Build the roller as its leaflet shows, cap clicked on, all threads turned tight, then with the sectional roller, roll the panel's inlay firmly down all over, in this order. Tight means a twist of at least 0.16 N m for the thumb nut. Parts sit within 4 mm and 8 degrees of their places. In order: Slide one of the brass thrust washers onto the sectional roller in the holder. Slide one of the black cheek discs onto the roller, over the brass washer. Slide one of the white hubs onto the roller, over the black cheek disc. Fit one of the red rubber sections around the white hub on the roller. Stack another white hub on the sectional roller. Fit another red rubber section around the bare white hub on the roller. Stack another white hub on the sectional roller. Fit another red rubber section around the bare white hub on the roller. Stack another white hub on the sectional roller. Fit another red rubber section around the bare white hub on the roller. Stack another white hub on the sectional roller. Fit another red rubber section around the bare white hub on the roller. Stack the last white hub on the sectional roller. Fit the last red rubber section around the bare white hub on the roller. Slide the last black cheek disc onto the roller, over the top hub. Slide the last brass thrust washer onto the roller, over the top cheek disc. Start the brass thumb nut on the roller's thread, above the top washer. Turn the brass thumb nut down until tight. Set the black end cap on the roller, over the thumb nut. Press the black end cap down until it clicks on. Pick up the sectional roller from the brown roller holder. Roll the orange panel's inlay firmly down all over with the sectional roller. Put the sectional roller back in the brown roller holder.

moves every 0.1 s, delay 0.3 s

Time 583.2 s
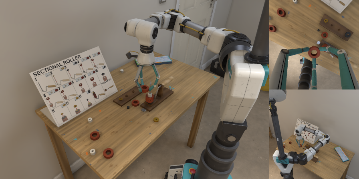C537 R517647458499600499567501574040t500474698i523514699m477513699e555588536

R511492519
R507496512i469483488
R504498506
hold
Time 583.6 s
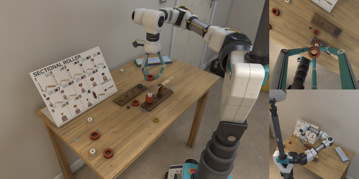C537 R524641471499600499567501574040t500474698i523514699m477513699e567586544

hold
hold
R500505498
R500511499
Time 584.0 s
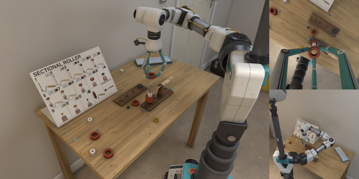C537 R525640473500600500567500574040t500474698i522514699m477513699e571587546

R500519499
R500524499
R500531498e506512504
R501535498
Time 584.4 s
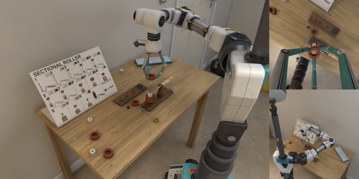C537 R525643473500600500567500574040t500474698i522514699m477513699e571587546

R501538499
R501538499
R501536499
R501531499
